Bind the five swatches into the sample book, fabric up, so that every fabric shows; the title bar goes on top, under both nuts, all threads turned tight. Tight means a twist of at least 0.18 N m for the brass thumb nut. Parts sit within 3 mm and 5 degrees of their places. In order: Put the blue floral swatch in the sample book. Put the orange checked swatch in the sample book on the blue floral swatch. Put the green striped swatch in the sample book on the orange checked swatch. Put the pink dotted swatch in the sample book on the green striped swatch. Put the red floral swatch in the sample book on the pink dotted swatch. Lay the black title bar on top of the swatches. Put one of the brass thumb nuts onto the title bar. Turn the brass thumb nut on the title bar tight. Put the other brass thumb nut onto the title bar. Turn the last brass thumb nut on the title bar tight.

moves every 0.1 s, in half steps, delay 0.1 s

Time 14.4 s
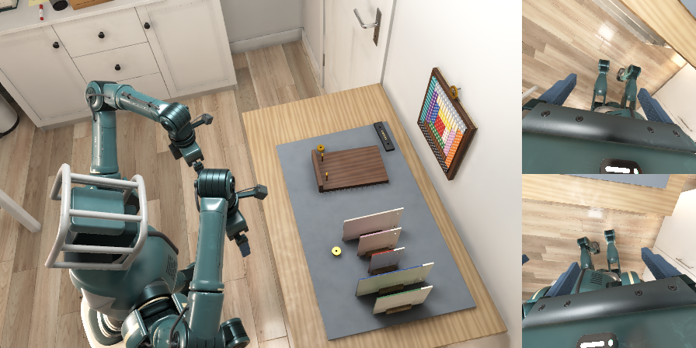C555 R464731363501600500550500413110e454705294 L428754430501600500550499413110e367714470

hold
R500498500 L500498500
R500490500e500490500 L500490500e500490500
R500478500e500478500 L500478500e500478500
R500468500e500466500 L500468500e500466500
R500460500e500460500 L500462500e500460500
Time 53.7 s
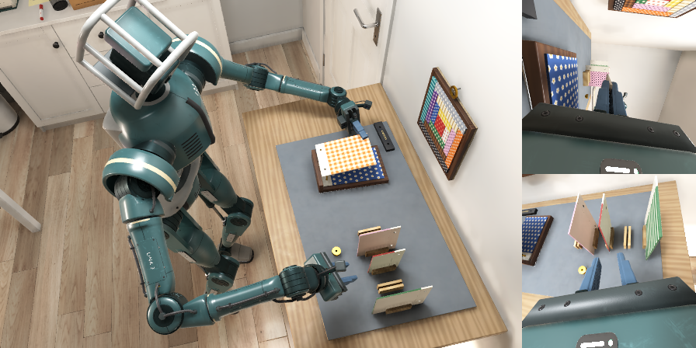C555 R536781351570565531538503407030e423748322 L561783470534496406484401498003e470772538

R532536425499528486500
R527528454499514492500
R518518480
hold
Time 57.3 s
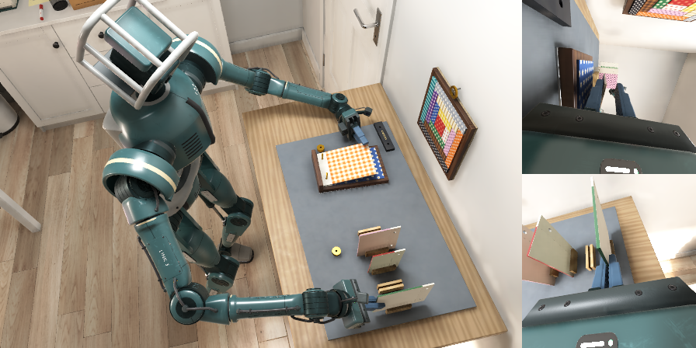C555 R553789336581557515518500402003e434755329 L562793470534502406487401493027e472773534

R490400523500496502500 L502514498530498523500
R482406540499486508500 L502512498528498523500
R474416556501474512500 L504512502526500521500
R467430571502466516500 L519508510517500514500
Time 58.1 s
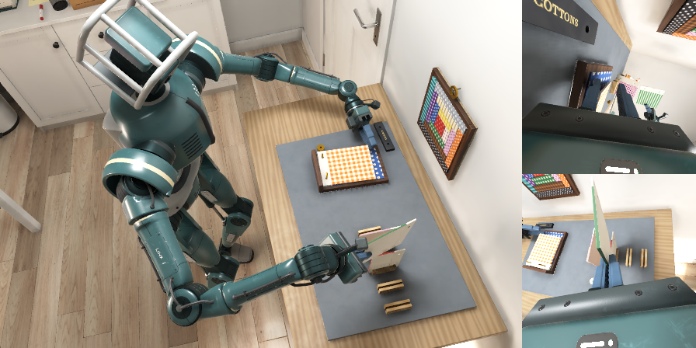C555 R541754362558570542553507415003e441741326 L570794474531536412510407465030e482759540

R450498599502452524500 L464422482508530481500
R450504595502452522500 L445424468508540477500
R452508594502452522500 L441432466509542475500
R454512592502452522500 L443442466509544475500
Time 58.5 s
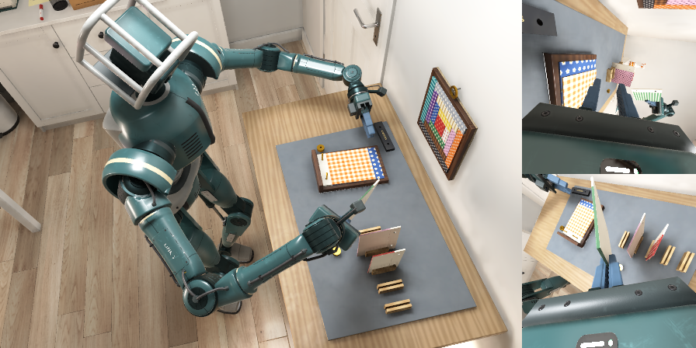C555 R530754384526577558578519440003e451740332 L562778470515539409487409459030e483753545

R452518592500454524500 L445446468509544475500
R452520594500454522500 L447450468511544475500
R452524594502456522500 L447452470511544475500e521472494
R454526592502458522500 L447454470509544475500
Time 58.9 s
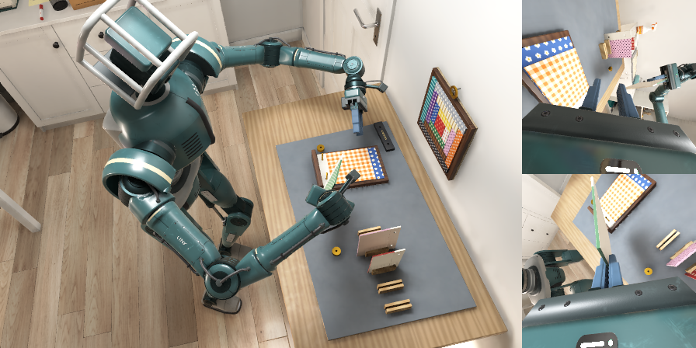C555 R519758405490578561589534471003e462742344 L550766463493545411457418462030e487748544

R457526590500460518500e540506560 L447454470509542475500
R461528588501466514500e534508560 L445454468508542477500
R466528581501474512500e526512557 L443454468510544477500
R476522560501486508500 L439454466511544475500
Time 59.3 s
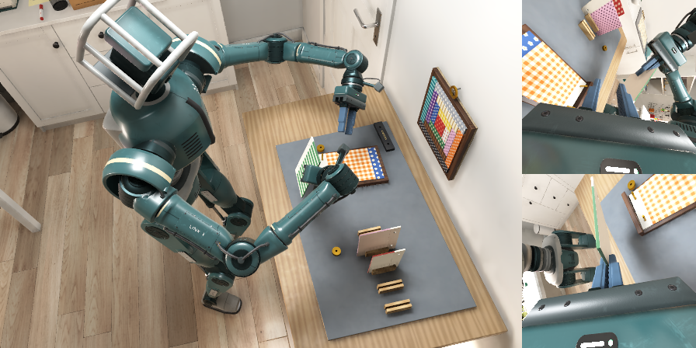C555 R510764425462575555588547497003e470744358 L537756456475555420432432475030e492743540

R488512537502496504500 L435454463509542475500
R496506516 L434458459508538477500
R500502504 L438462457508534481500
L455478465505522488500
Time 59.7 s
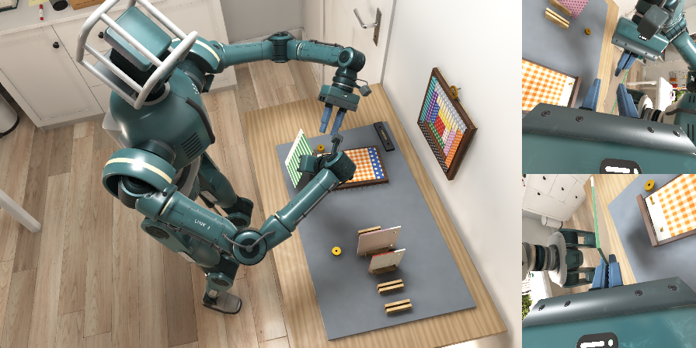C555 R508766432458573553587549501003e471745361 L523747447464566435415447494030e497738534

L472494475500510496500
L487502487
L496502496500500500500
hold
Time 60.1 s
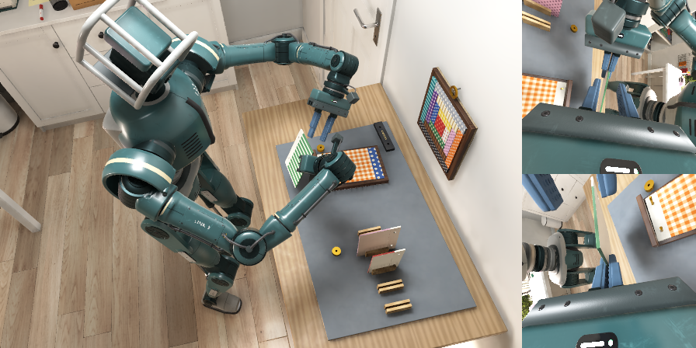C555 R508766432458573553587549501003e471745361 L518745443461569439413451500030e498738531

hold
hold
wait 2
L495510493500498500494
L490524483500498498484
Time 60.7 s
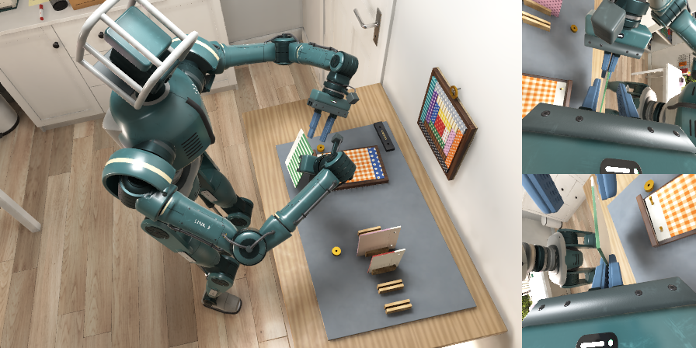C555 R508766432458573553587549501003e471745361 L517746442462569438413451499029e498738531

L485536472502498498500
L479542466
L481538470
L486526478
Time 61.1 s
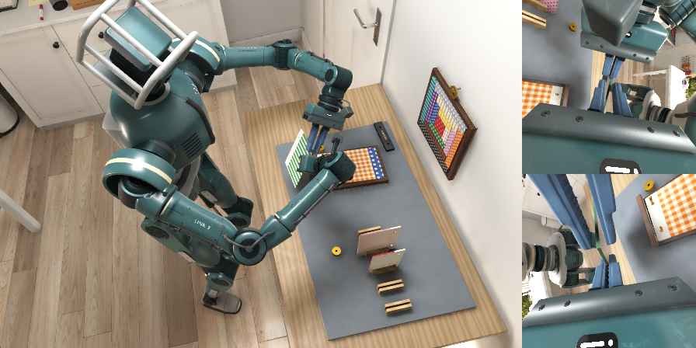C555 R508766432458573553587549501003e471745361 L514754436463570439413451498014e498743529

L493512489
hold
L500500500
L500500500500500498486
hold
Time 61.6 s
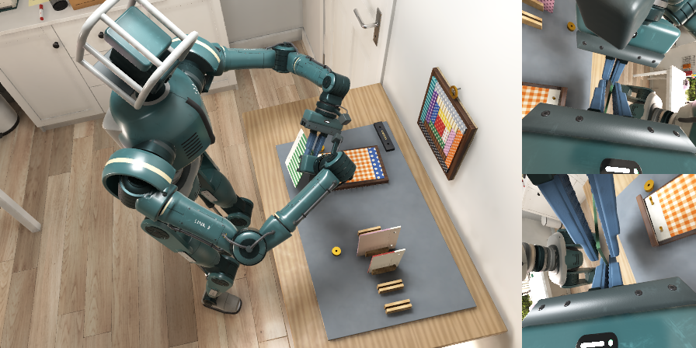C555 R508766432458573553587549501003e471745361 L513756434463570439413452498014e498743528

hold
L500500500
hold
hold
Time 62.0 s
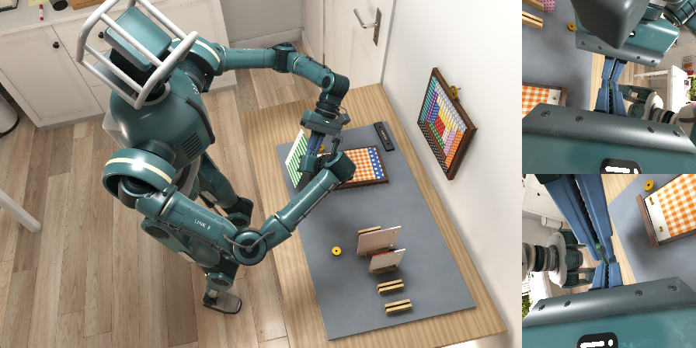C555 R508766432458573553587549501003e471745361 L513756434463570439412452498003e498743528

hold
hold
R500500500500500500519
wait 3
R500500500
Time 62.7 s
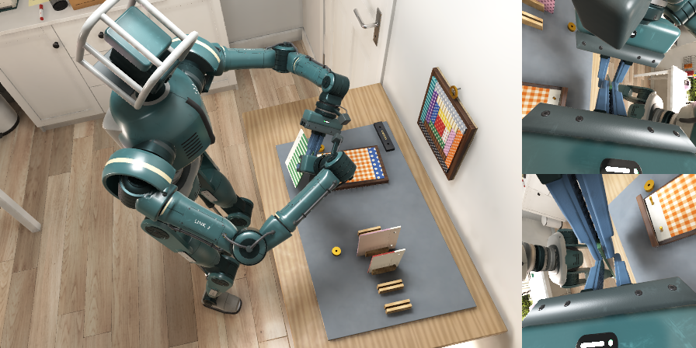C555 R508766432458573553587549501022e471745361 L513756434464570439412452498003e498743528

hold
R502494496500500500508 L501502506498496504500
R509486489 L506508519495492506500
R519472476498502498500 L517516534489484511500e475512544
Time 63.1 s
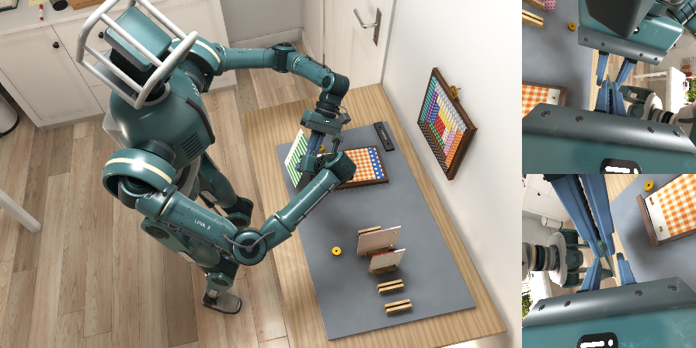C555 R508765431458573553587549501030e471744360 L513757436464568436413450496003e496744531

R530458461498506496500e506462481 L534524544480474520500
R535468449501518492500e491462455 L543528547475466524500
R534498439500534484500e467488432 L548530543475462526500
R528520439500542480500 L548528537475462528500
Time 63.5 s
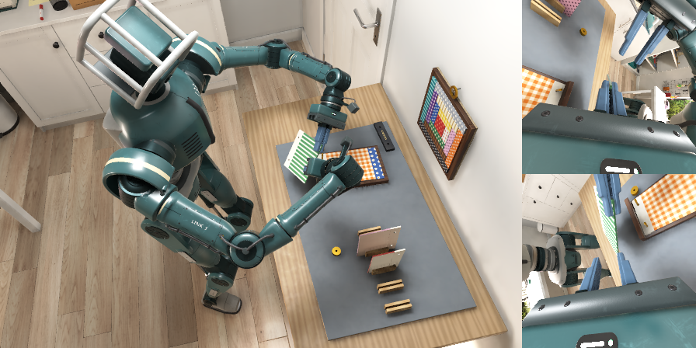C555 R515759422468576557589545491030e471738355 L521762445470553421423437488003e489749540

R526528444500544478500 L549526535473462527500
R525530450500546478500e439532444 L549526535473462527500
R523530454500546478500 L549526535473462527500
R523532454498544478500 L551526535473462527500
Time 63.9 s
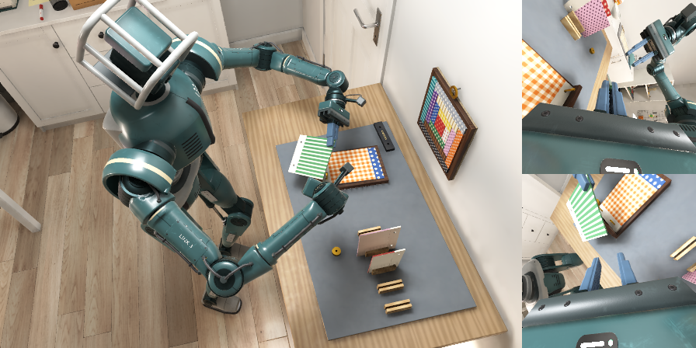C555 R521766408506578562586528456030e455745338 L533768454489527404446418483003e477758548

R525530454498544480500 L551528535475462528500
R523530456500546480500 L553532536475462528500
R523530454500546478500 L554536538473460525500
R523530454500544478500 L556542540473462525500
